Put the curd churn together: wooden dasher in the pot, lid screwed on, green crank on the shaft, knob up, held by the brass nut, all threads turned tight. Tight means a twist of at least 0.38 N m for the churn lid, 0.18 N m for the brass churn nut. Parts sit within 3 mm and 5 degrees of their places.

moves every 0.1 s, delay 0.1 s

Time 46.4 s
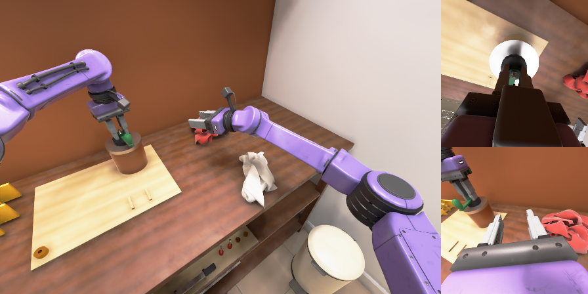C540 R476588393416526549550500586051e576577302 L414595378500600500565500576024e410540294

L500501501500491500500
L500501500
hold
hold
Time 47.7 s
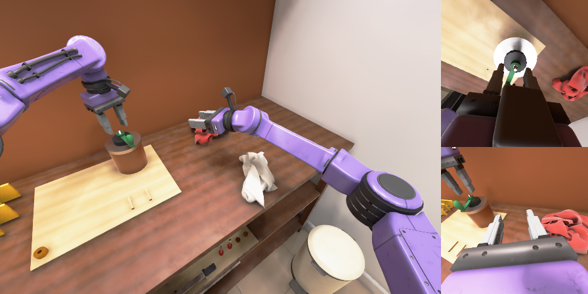C540 R476588393416526549550500586051e576577302 L414586376500600500553500585044e411537292

L478509444500495500500
L477521438499495500500
L477527436499494500500e450496442
L478530435499494499500e451504442
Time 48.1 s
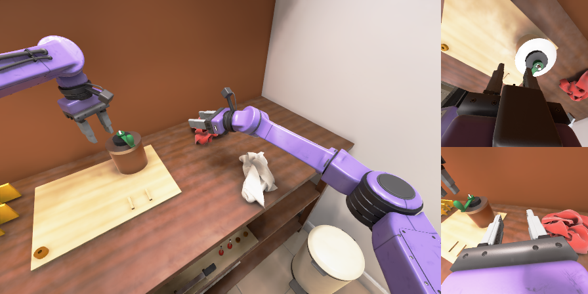C540 R476588393416526549550500586051e576577302 L408586361499600501548500587044e398530277

L478530436499494499500e454512443
L480528442e461515448
L483525448499496500500e459532456
L486523454498497500500e450565465
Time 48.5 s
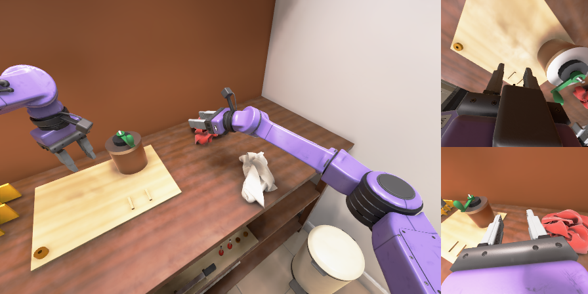C540 R476589393416526549550500586051e576577302 L400595342500600501543499590044e384532259

L486523453498496500500
L482525451499496500500
L478527447500495500500e471637471
L476528443501494501500e490623465
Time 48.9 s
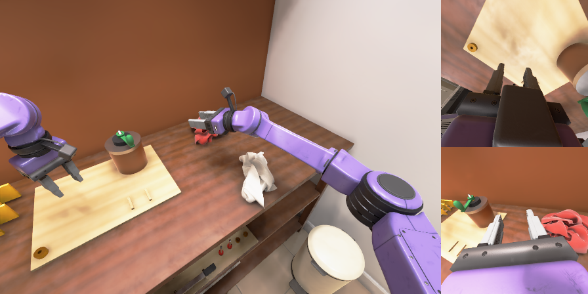C540 R476589393416526549550500586051e576577302 L396602327501600499540500592044e368557248

L476529440500494501500e502594454
L474529439500493502500e509564444
L476526445499494502500e510538443
R499500499 L480520455499495502500e509519450
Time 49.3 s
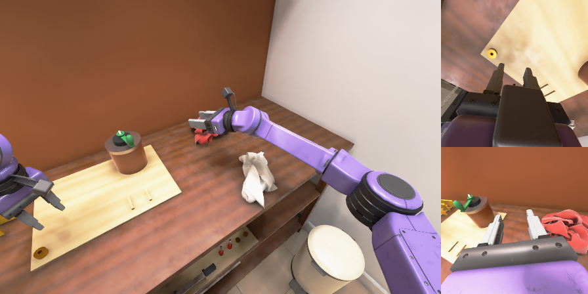C540 R476589393416526549550500586051e576577302 L390611309501600501535498594044e366591236

L487513470498496501500e506508466
R500500500
hold
L499501498
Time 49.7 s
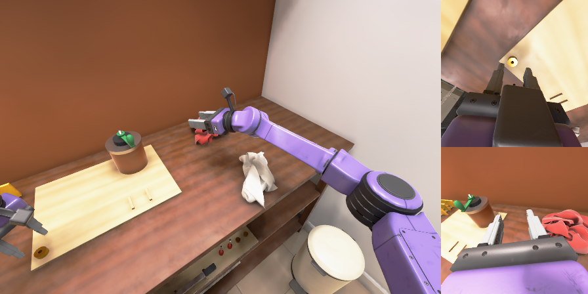C540 R476589393416526549550500586051e576577303 L385616298500600501531499595044e368597224

hold
hold
L500501499
L500505500
L501510500
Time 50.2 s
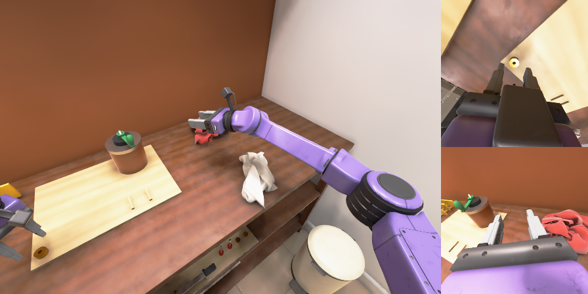C540 R476588393416526549550500586051e576577302 L385616297500600500530500595044e368596223

L501518499e504508494
L501525499e505510491
L500527499e505509489
L499526499e505507490
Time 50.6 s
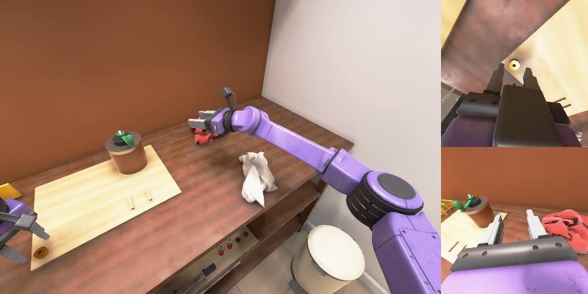C540 R476588393417526549550500586051e576577302 L385620297500600500530500595044e369599222

L500519500e503503492
L500513500e502501494
Le501501498
hold
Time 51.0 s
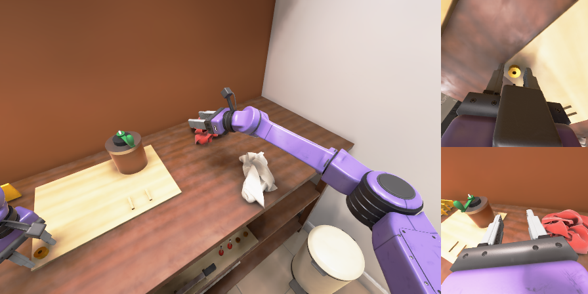C540 R476589393417526549550500586051e576577302 L385627297500600500530500595044e370600219

hold
L500500500500500500460
L500500500500500500460
L500500500500500500461
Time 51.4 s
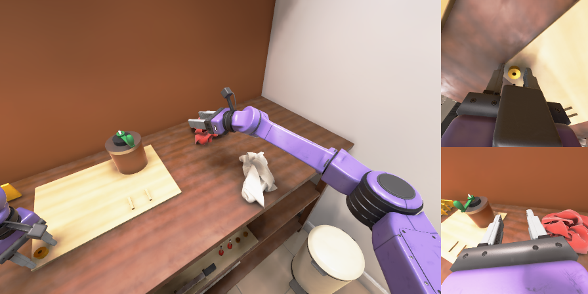C540 R476589393417526549550500586051e576577302 L385628297500600500530500595039e371600219

hold
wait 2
R495500496 L500493500e497491500
R487500491500500500497 L501486502e493481501
R474499481 L504475510500498500500e488470511
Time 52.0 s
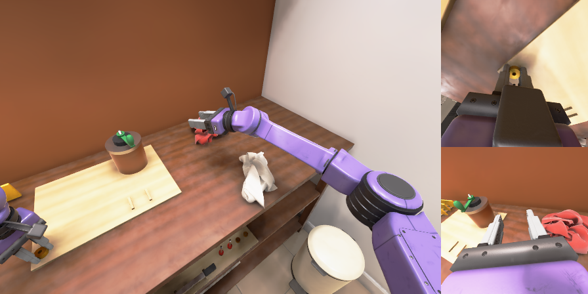C540 R476589393417526549550500586051e576577302 L385628297500600500530500595023e370600219

R463499473500501499500 L508467521500496500500e485464525
R453498466 L514463538500493500500e484459544
R448499462500501499497 L518464551500490500500
R445499460500501500500 L522466561500488500500
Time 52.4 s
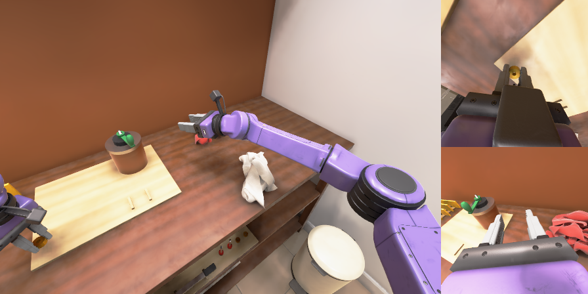C540 R466588387417526549551500586048e573571303 L386619302500600500527500596023e366590225

R446499460 L523467565501487500500
R447499460500502500500e438427478 L524467566501487500500
R449499462e434439473 L524467566502487500500
R451499468e435456472 L524468566502487500500
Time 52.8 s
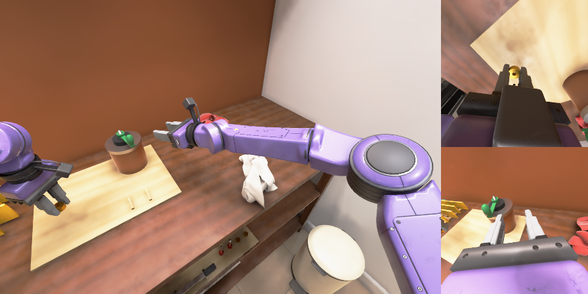C540 R448588374417526549551500586045e560551300 L393609321500600498514502599023e365574245

R455501475500502499500e442474475 L524468567502487500500
R461502486e454492484 L524468567501486500500
R468504495500501500497e466504492 L524468568501486500500
R476505503501501500497e476513499 L525468567501486500500
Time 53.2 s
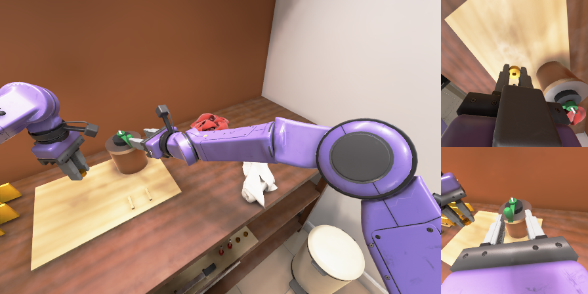C540 R434588365418527551553500585045e542540292 L400599342500600499501501600023e372559265

R482505507500501500490e483516503 L525468567501487501500
R487504507e489515504 L524468566501487501500
R491502505500500500494e493511503 L522469563502488501500
R495501503 L518475552502490500500
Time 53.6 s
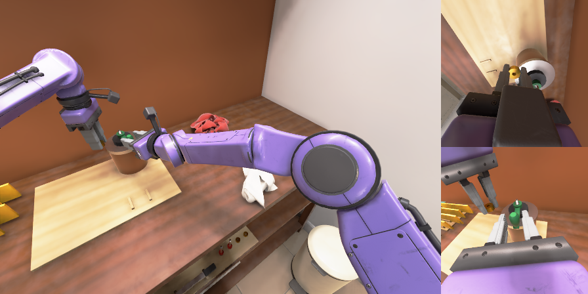C540 R427590366419527552554500584033e536544292 L408590362500600498486502599023e388549283

L513481538502492500500
L507489522
L503494511
hold
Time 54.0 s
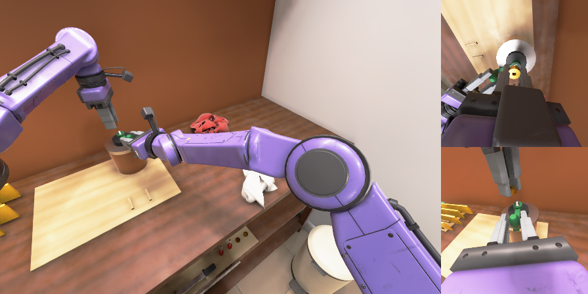C540 R426590367419526552554500584027e534546293 L413583376501600499476501597023e405547295

hold
L499499500
hold
hold
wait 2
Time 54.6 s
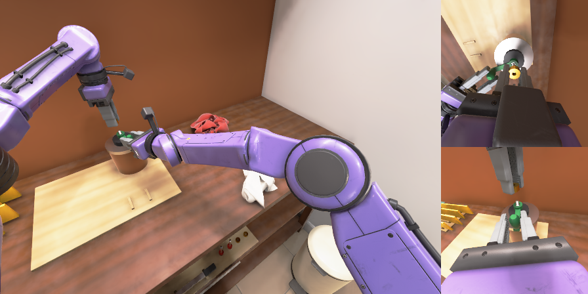C540 R426590367419526552554499584027e535546293 L413582377500600500476500597023e407547296

L500499499
hold
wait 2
L501502500
L502506500
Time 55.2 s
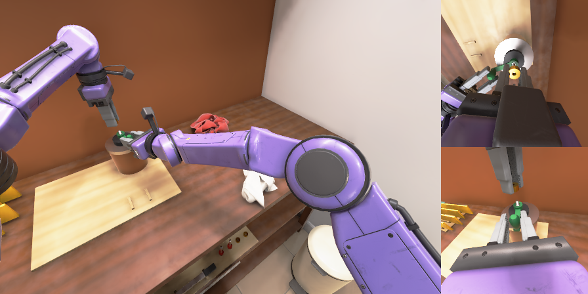C540 R426590367419526552554499584027e535546293 L413582377500600500476500597023e407547296

L503511500
L504514499
L503516499
L503515499
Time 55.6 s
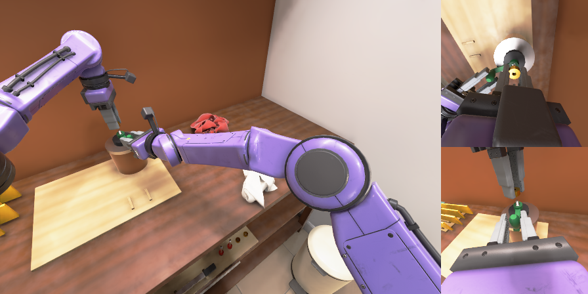C540 R426590367419526552554499584027e535546293 L414585377500600500476500597023e406548295

L502514500
L501513500
L500511500
L500508500
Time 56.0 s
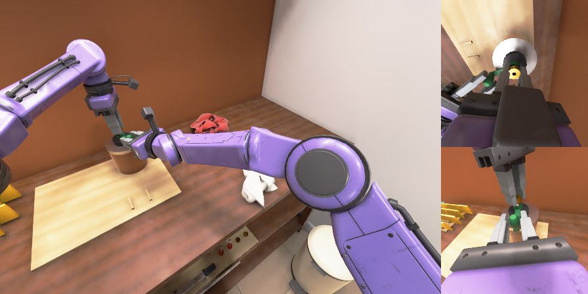C540 R426590367419526552554499584027e535546293 L414590377500600500476500597023e404549295

hold
L500503500500504500500
L500503500500525500500e497507502
L500503500500549500500
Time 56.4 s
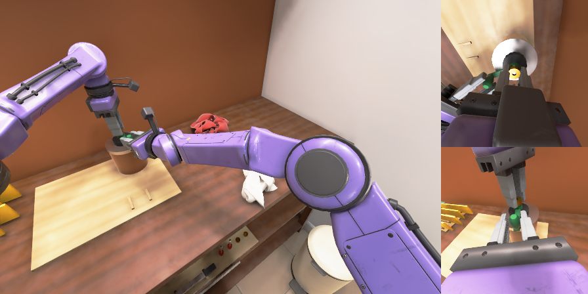C540 R426590367419526552554499584027e534546293 L414591377500600500477500597023e403549295

L500502500500570500500
L500502500500579500500e496513503
L500502500500583500500
L500502500500584500500e496517502
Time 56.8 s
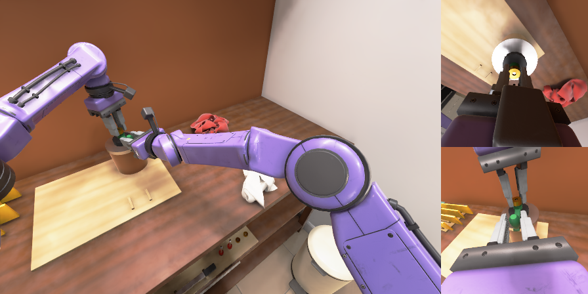C540 R426590367419526552554499584027e534546293 L414591377500600500544500590023e402552295

L500502499500584500500
L500502499500584500500
L500502499500584500500e498514503
L500502499500584500500
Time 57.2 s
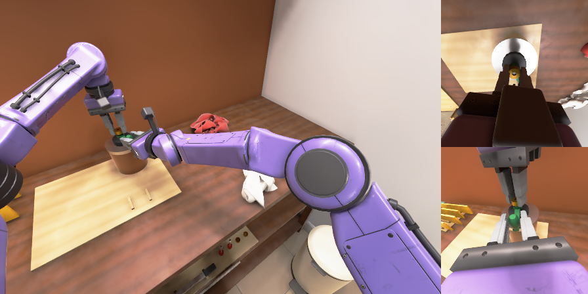C540 R426590367419526552554499584027e534546293 L414591377500600500597500522023e402556296

L500502499500584500500
L500501499500584500500e500514503
L499501499500584500500
L499501499500584500500
